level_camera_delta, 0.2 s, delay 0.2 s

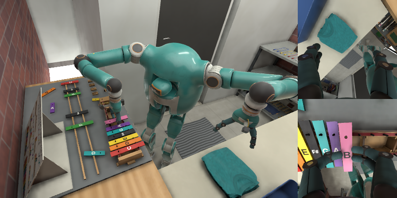R -126 735 667, 0 100 -1, -43 1 90, 19, tips 0 -19 130, 12 17 131, -12 17 131. L 400 566 456, 0 100 0, -89 0 46, 126, tips 0 75 145, 12 -74 147, -12 -74 147. Base. Camera 1646, 5 65 76, 100 -8 0

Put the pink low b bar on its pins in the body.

R499513501499500501485t500508496i500493497m500493497 L500500500500500500500
